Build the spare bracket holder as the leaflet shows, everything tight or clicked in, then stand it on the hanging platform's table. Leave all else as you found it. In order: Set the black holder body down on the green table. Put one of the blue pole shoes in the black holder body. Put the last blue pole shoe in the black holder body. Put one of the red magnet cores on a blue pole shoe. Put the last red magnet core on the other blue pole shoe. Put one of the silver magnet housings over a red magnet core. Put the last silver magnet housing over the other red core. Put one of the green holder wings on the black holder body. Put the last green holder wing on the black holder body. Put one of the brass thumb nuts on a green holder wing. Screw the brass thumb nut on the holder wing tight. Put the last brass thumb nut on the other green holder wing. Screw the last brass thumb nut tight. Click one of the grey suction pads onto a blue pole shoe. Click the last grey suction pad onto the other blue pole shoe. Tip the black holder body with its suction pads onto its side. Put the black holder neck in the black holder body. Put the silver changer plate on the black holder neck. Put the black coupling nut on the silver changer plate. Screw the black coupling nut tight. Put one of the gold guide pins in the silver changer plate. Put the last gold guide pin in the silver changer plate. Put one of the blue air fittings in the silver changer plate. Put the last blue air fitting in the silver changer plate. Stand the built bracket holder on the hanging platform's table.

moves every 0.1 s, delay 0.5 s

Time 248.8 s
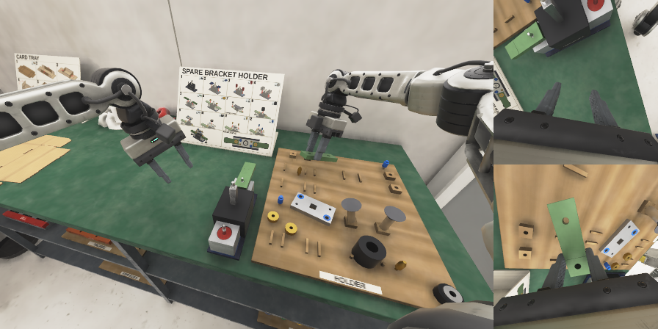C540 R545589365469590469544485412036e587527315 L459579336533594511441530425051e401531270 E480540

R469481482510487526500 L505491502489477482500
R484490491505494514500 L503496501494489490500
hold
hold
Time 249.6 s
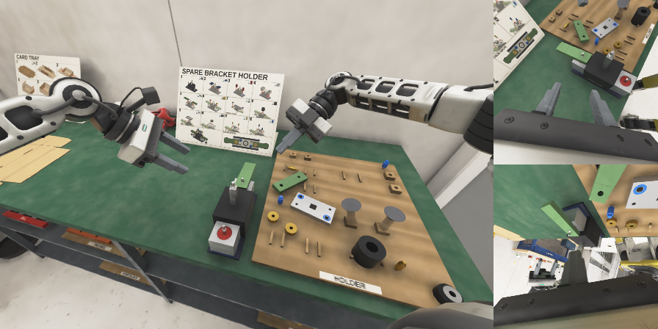C540 R520574350431561462570543442000e595532310 L464572337562575523514518403051e394537263 E480540

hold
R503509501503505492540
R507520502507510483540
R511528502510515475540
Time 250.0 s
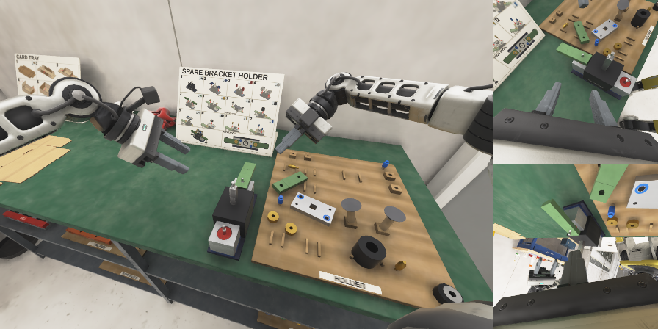C540 R520574350431561462569543442000e595532310 L464572338562575523514518403051e394537263 E480540

R513534503511519470500
R515535503510520467500
R516533503509520467500
R513525502507516474500
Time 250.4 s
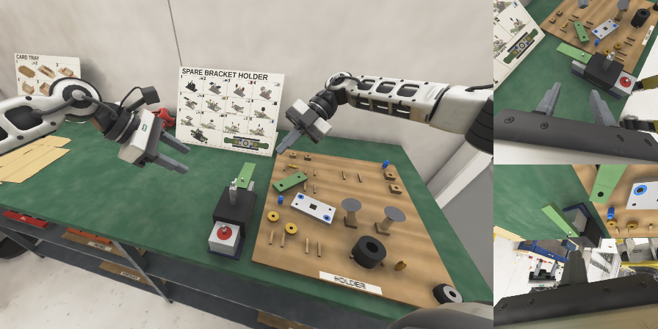C540 R521577351434568467570539440025e597531309 L464572337562575523514518403051e394537263 E480540

R510517501504512482500
R506509501502506490500
hold
R500500500500500499500
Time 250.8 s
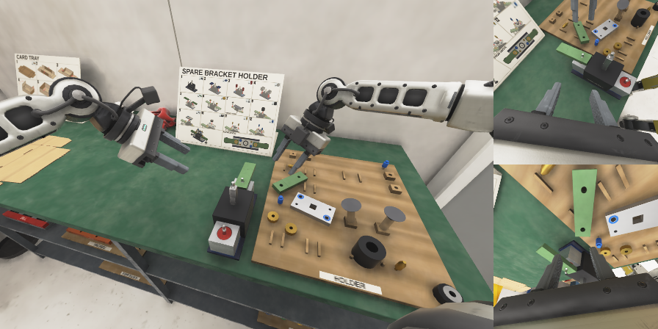C540 R527593352473596497562515423049e597526309 L464572338562575523514518403051e394537263 E480540

hold
R500501500
R499507500500501500500
R498514500
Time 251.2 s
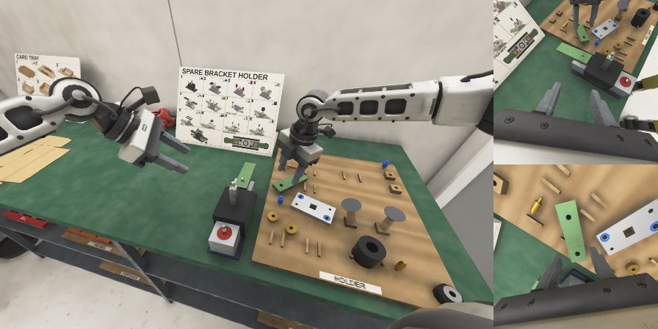C540 R530598352489599503556508418049e593525311 L464572337562575523514518403051e394537263 E480540

R497518500e493503505
R498518500500500499500
R499515500
R499513500
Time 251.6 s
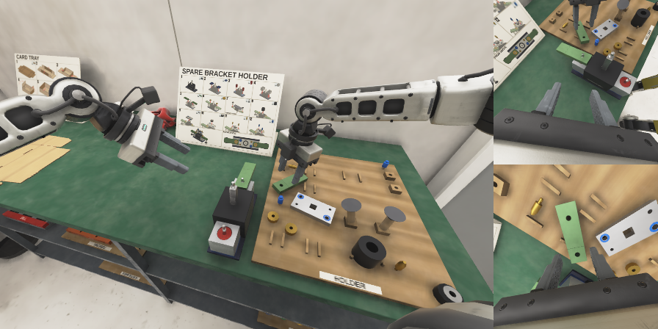C540 R530599352490599503555508417049e593525312 L464572338562575523514518403051e394537263 E480540

R499507501
hold
hold
hold
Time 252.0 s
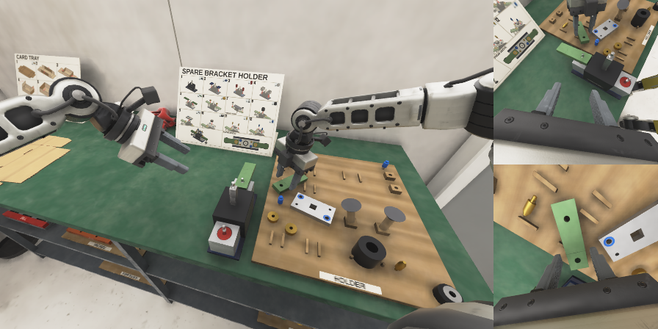C540 R529606352491600503555507417049e590527313 L464572338562575523514518403051e394537263 E480540

hold
hold
R499500500
hold
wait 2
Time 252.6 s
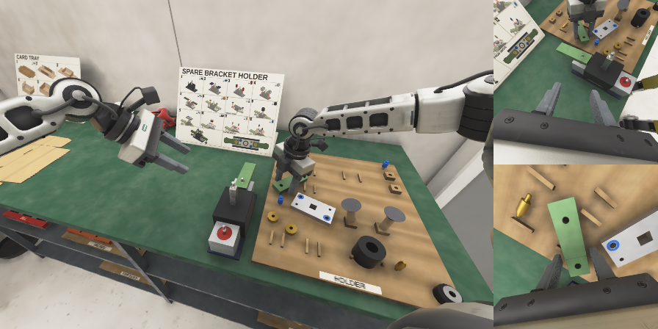C540 R529609352491600503555507417049e590528314 L464572338562575523514518403051e394537263 E480540

R500500500500500500460
R500500500500500500460
R500500500500500500464
hold
R500494500 L501498500497496497500
R500484500 L503495500493490490500
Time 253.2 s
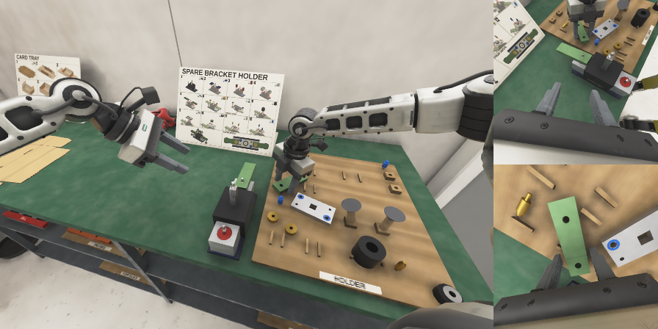C540 R528609352491600503555508417047e589528314 L464572338562575523514518403051e394537263 E480540

R496474499499497504500 L505492501488484484500
R490467495498491509500 L505490501484480480500
R482467491498485516500 L506488501482479478500
R476470488498480522500 L506488501480481477500
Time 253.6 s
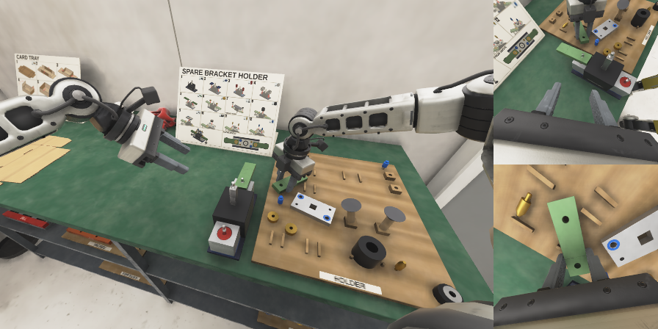C540 R528607352491600503555507417036e590527314 L464571338564574523519514403051e394537263 E480540

R473472486498478526500 L506487501479482476500
R472472486500477527500 L506488502479483476500
R472472486503478528500 L505488501478485476500
R472471486504480529500 L505487501477487476500
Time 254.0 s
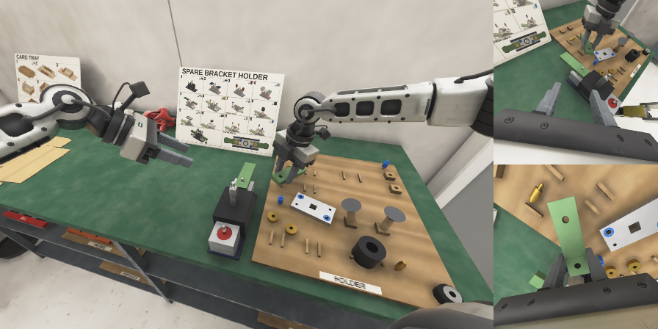C540 R524595350477597499564514424036e594525311 L466567338575560527543486411051e391541260 E480540

R473470486506482530500 L506487501476489476500
R474470487508483531500 L505487501475491475500
R474470486509485532500 L505488500475493475500
R474469487510487532500 L505488500475494475500
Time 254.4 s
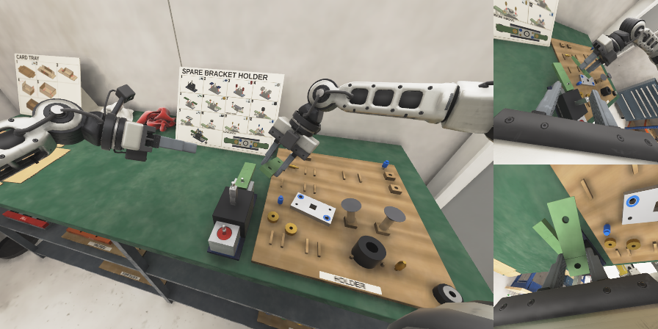C540 R512583344443581485575543449036e599529307 L469562339586540531550442436051e390546257 E480540

R475469487511489532500e497516501 L504488500477496477500
R476468487512492533500e495517502 L503490501482498481500
R479471488511494530500 L502494501488499488500
R484477490510496524500 L501498500495500495500
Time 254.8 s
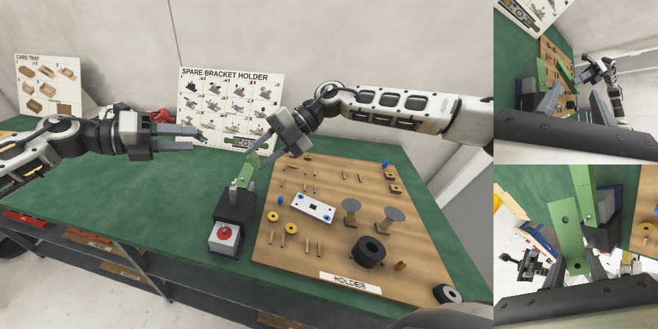C540 R499568337415545472552582476036e600536306 L471555339593515534524406476051e390552255 E480540

R490485494507498516500
R496494497
R499499499500500502500
hold
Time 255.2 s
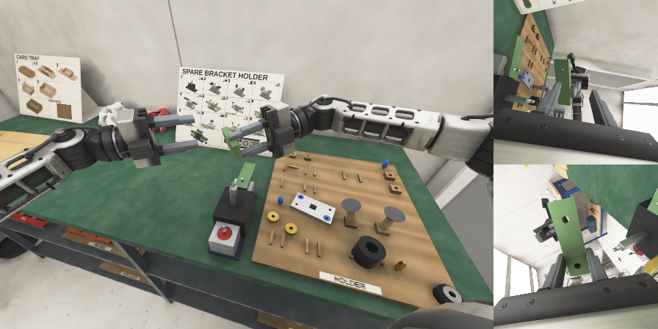C540 R489555331406509466511599496036e598543307 L473552339594500535500400500051e391556254 E480540

hold
L507500503500498500500
L516501506
L520501507499498499500
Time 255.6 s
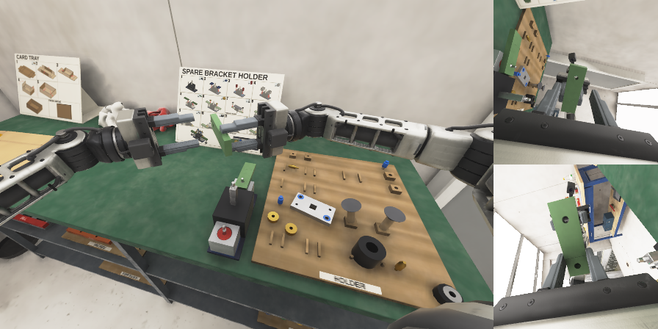C540 R487552330406500465500600500036e597547307 L473552339594500534500400500051e392557254 E480540

L520500508
R500499500 L517500507500499500500
L513500506
L508500503
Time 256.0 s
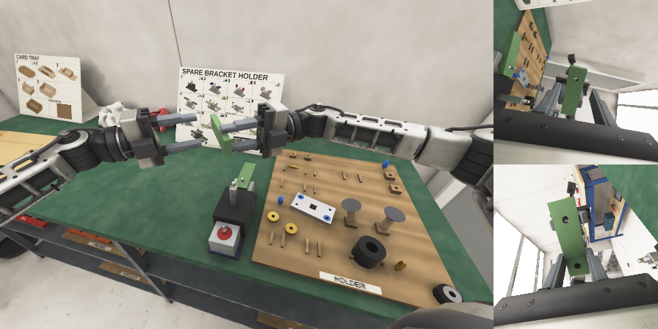C540 R487552330406500465500600500036e597547307 L477552341593500536500400500051e393557256 E480540

hold
hold
hold
L500500500500500500460
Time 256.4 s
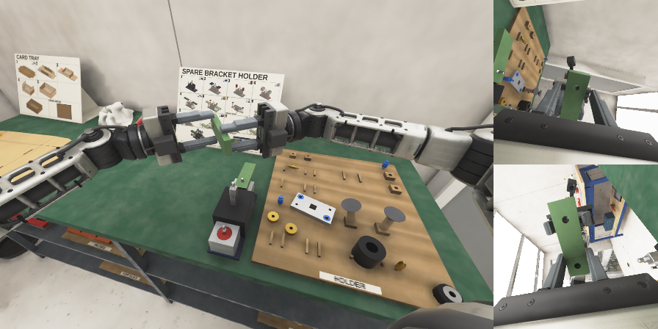C540 R487552330406500465500600499036e597547307 L483552344593500538499400501051e397557260 E480540

L500500500500500500460
L500500500500500500460
L500500500500500500490
L500500500500500500490
L500500500500500500490
